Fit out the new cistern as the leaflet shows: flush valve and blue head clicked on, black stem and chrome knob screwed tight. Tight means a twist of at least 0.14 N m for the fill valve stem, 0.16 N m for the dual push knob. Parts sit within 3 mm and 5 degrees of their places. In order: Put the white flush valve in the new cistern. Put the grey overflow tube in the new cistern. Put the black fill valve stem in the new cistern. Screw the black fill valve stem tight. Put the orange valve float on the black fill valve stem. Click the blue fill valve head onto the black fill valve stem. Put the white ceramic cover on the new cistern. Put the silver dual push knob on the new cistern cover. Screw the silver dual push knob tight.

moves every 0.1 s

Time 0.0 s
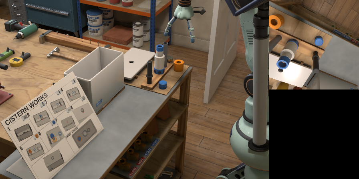C533 R558713701499600500449500414142t500418647i571541647m429541647e613641634

hold
R500497500
R499489500e500489500
R499479501e500478500
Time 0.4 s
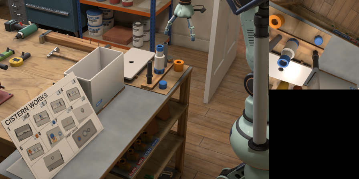C533 R558709701499600500449500414142t500418647i571541647m429541647e613639634

R498474502501500501500e501472500
R498477501e501474500
R500479499e500475501
R502486499e499476502
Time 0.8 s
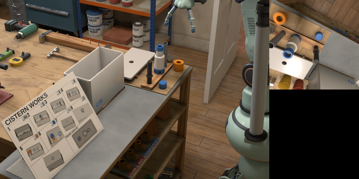C533 R558699701498600501449500414142t500418647i571541647m429541647e613628634

R501497500499500499500e499485502
R500502500
hold
hold
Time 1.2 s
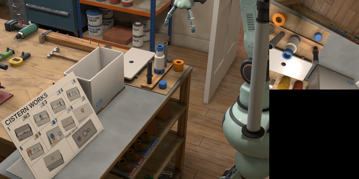C533 R558700701499600500449499414142t500418647i571541647m429541647e613624635

hold
R499499501
B503503501
B509509502
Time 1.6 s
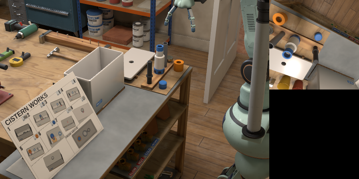C533 R557699701499600500449499414142t500418647i571541647m429541647e612624635

B515516503
B521522504
B526527505
B530531507
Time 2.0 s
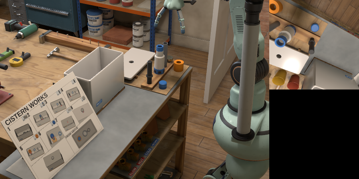C533 R542699696499600500450499413142t500418647i571541647m429541647e601624631

B532533507
B533534507
B532534507
B531532507
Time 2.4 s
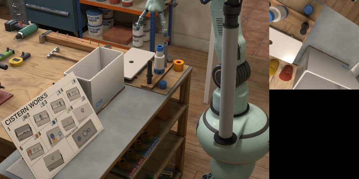C533 R521699689499600500452500412142t500418647i571541647m429541647e581624625

B528529506
B524525505
B518520504
B512513503
